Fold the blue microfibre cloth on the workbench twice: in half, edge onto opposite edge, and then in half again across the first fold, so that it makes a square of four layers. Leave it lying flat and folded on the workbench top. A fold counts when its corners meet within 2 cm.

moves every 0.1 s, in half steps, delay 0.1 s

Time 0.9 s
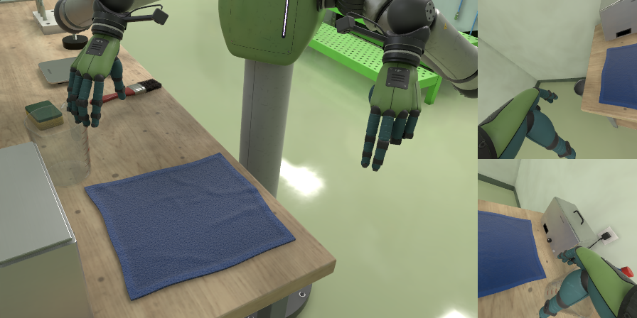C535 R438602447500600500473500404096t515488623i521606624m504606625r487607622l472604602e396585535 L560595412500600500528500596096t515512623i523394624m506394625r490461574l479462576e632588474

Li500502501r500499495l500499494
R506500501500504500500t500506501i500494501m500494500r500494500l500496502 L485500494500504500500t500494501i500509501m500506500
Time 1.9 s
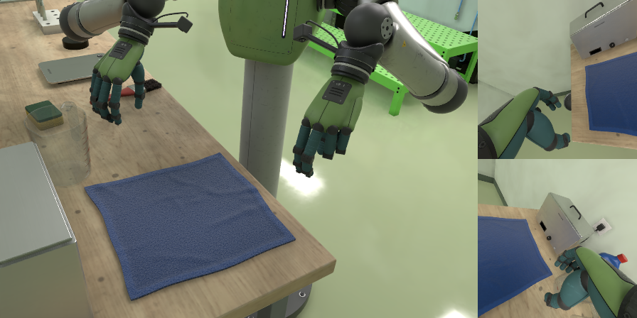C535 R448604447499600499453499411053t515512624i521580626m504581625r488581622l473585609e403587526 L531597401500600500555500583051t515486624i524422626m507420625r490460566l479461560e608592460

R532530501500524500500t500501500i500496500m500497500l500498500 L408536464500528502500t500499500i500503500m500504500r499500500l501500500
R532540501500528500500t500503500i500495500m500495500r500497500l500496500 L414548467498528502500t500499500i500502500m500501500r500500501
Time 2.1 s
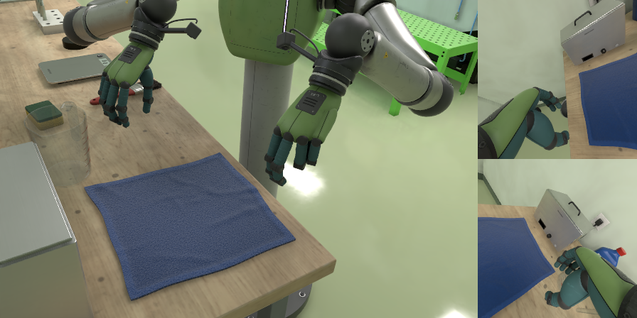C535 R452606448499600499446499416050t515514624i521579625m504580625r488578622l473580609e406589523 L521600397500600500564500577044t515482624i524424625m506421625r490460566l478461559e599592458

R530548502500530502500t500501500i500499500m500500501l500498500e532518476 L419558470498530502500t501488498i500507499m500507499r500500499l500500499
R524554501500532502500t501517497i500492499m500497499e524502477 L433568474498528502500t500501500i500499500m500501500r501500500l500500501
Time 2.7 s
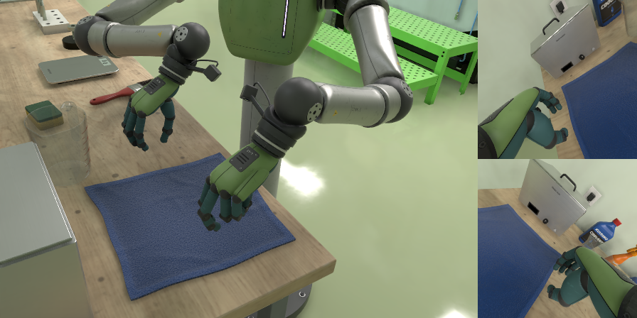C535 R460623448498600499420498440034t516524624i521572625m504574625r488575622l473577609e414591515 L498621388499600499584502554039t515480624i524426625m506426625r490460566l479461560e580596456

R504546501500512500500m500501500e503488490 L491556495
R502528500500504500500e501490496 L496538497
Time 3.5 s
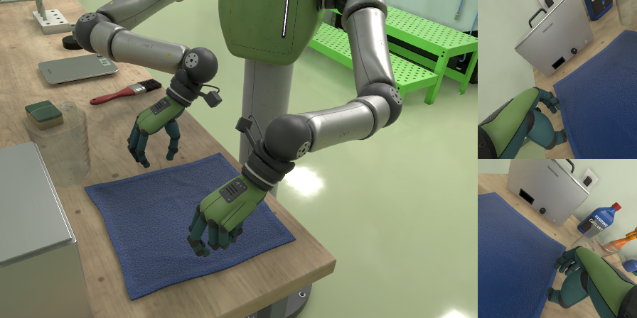C535 R461633448498600498413497451040t515520624i521574625m504574625r488575622l473577609e415589512 L495633387498600498587503549040t515481624i524426625m506426625r490460566l478461560e577600457

R499534496 L499538506
R498536498 L499540504
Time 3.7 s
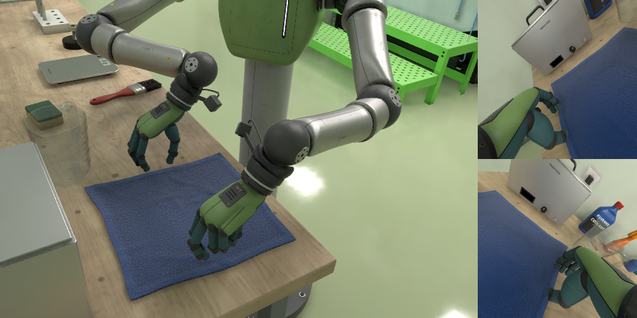C535 R461636447498600498413497451040t515520624i521574625m504574625r488575622l473577609e416590513 L495637388498600498587503549040t515481624i524426625m506426625r490460566l478461560e577601458

R498528498 L500534502
R500522500 L500526502
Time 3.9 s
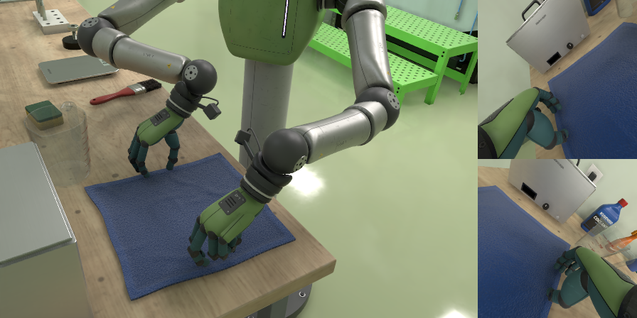C535 R460640447498600499413497451040t515520624i521574625m504574625r488575622l473577609e416591513 L495641388498600498587503549040t515481624i524426625m506426625r490460566l478461560e577603459

R500514500 L500514500
R500506500
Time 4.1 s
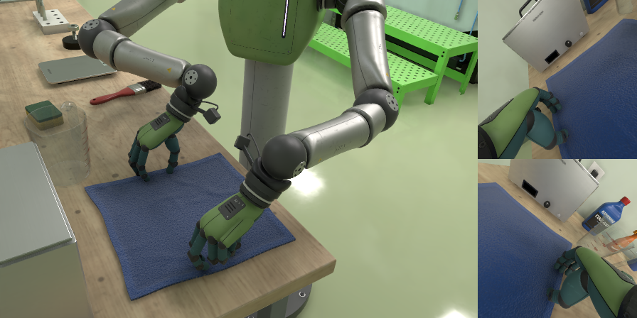C535 R460642447498600498413497451039t515520624i521575625m504574625r488575622l473577609e416593513 L495643388498600498587503549040t515481624i523426625m506426625r490460566l478461560e577604460

hold
L502506500
Lt500499501
R500506500m500500501 Lm500500501
R500510500t501499501
R500510500
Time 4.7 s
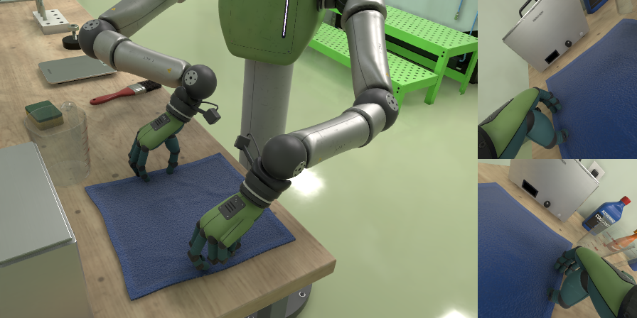C535 R460642447498600498413497451040t515520624i521575625m504574625r488575622l473577609e416593514 L495643388498600498587503549040t515480625i523426625m506426625r490460566l478461560e577604460

hold
Rt501498501i500500501
hold
Rt501500500m500499500r500499500 Lt500498499m500501499
Rt501505500i500495500m500494500r500495500l500495500 Lt500494499i500504500m500506499
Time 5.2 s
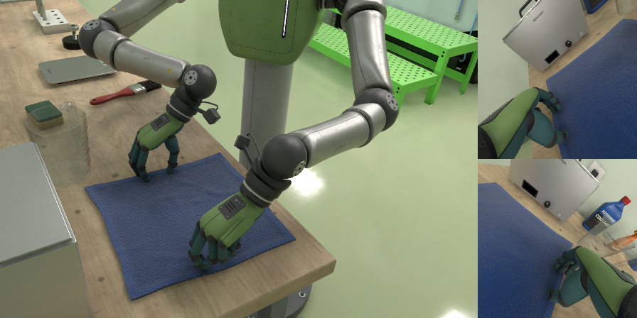C535 R460642447498600498413497451039t514520625i521574626m504574626r488575622l473577609e416593514 L495643388498600498587503549039t515480625i523426625m506426626r490460566l478461560e577604460

Ri500493500r500495500 Lt500494500
Rt501505500i500493500m500494500r500495500l500495500 Lt500496500i500504500
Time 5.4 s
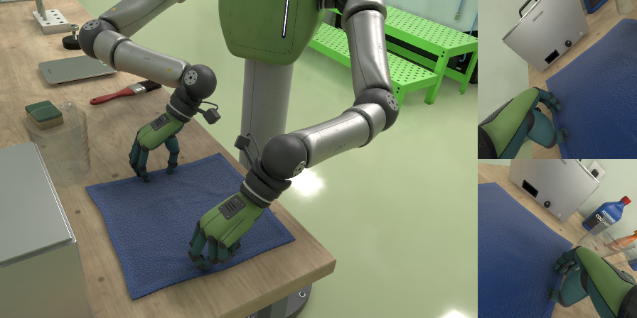C535 R461642447498600498413498451036t514521625i521572626m504571626r488572622l473574609e416593514 L495643389498600498587503549035t515478624i523428625m506429625r490460566l478461560e577604460

Rt501506500i500493500m500494500r500495500l500495500 Lt500496500i500504500m500504500
Rt501506500i500493500m500494500r500495500l500495500 Lt500495500i500504500m500504500
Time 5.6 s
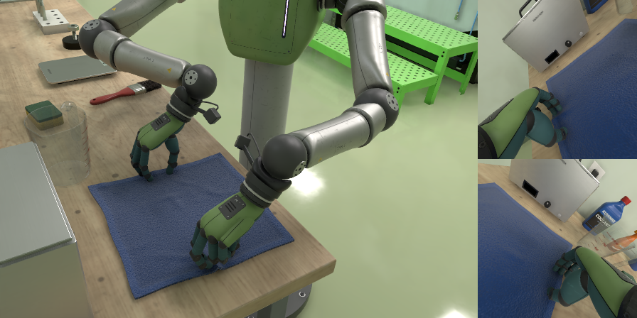C535 R461642447498600498413498451032t514521625i521568626m504568626r488569622l473572609e416593514 L495643389498600498587503549031t515477625i523430625m506431625r490460566l478461560e577604460

Rt501502499i500493499m500494499r500495500l500495500 Li500504500m500504500
Ri500492499m500494499r500495500l500495500 Lt500495500i500505500m500504500
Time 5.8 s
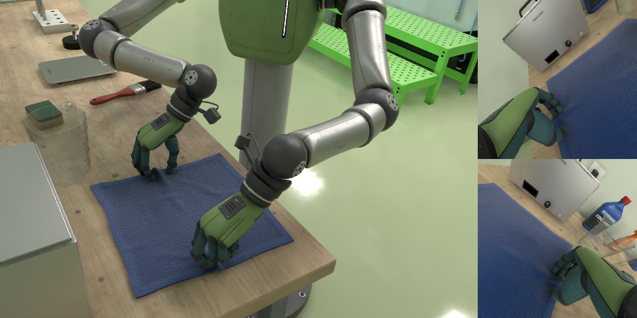C535 R461642447498600498413498451026t514523625i521564626m504564626r488566622l473568609e416593514 L495643389498600498587503549026t515475625i523433625m506434625r490460566l478461560e577604460

Ri500493500m500495500r500495500l500495500 Lt500494500i500505500m500504500
Rt501501500i500495500m500496500r500494500l500495500 Lt500494500i500505500m500504500
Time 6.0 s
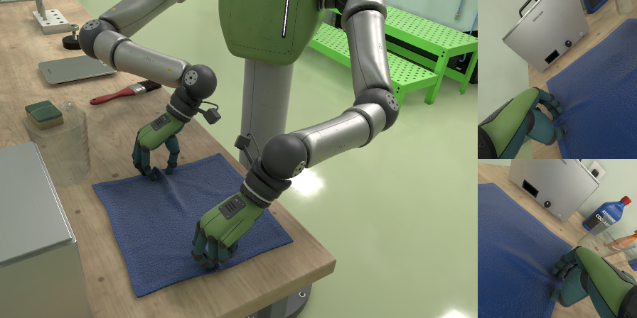C535 R461642447498600498413498451023t514522624i521559625m504560625r488563622l473565609e417593514 L495643389498600498587503549022t515473625i524435625m506436625r490460566l478461560e577604460

Ri500494499m500496500r500494500l500495500 Lt501494499i500505500m500504500
Ri500493499m500496500r500494500l500495500 Lt501494499i500505500m500504500
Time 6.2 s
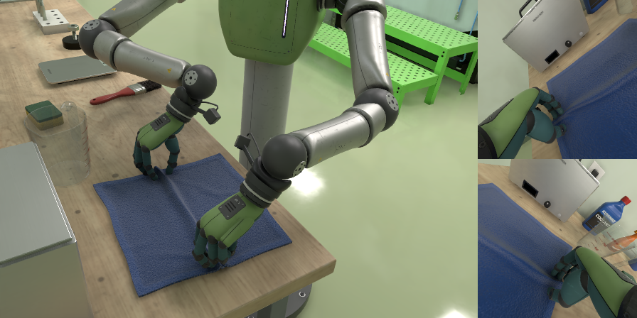C535 R461642447498600498413497451021t514522624i521557626m504558625r488559622l472562609e417593514 L495643389498600498587503549016t514470625i524438625m506438625r490460566l478461560e577604460

Rm500496500r500494500l500495500 Lt500494500i500505500m500504500
Ri500495500m500496500r500494500l500495500 Lt500496500i500505500m500504500
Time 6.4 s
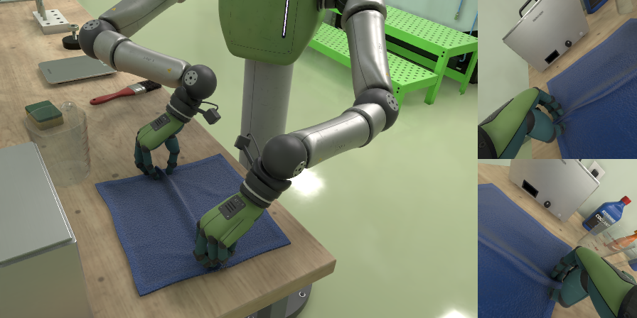C535 R461642447498600498413497451017t514522624i521553625m504555625r488555622l472559609e416593514 L495643388498600498587503549011t515467624i524441626m506441625r490460566l478461560e577604460

Ri500495499m500496500r500494500l500495500 Lt500496500i500506500m500505500
Rm500496501r500494500l500495500 Lt500494500i500506500m500505500
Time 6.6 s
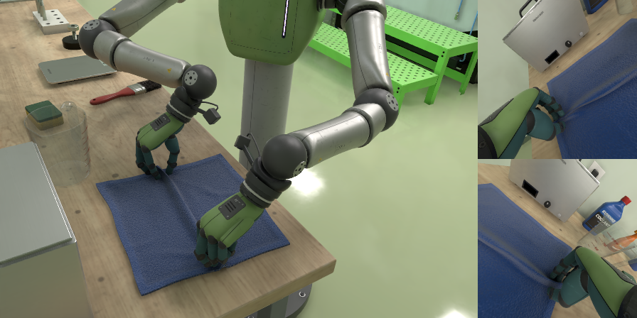C535 R461642447498600498413497451015t514522624i521551626m504552625r488552622l472556609e416593514 L495643388498600498587503549007t515465625i524444626m506443625r490460566l478461560e577604460

Rm500496500l500494500 Li500506499m500505500
Rt501504500i500500501m500498500 Lt500496499i500507498m500506499
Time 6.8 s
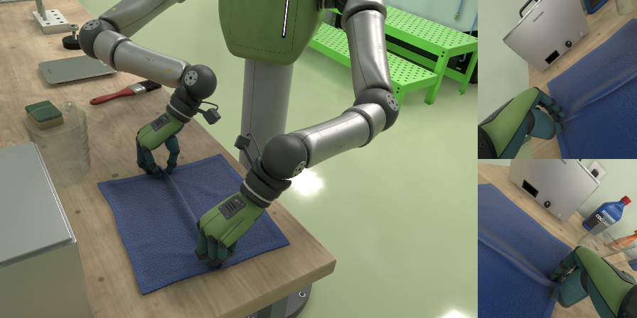C535 R461642447498600498413498451012t514522624i521548625m504550625r487548622l472552609e416593514 L495643388497600498587503549004t515465626i524447626m506445626r490460566l478461560e577604460

Rt501512498i500498499 Lt500497499i500505499m500506500
Rt502519497i499494498m500498499 Li499502499m500507499
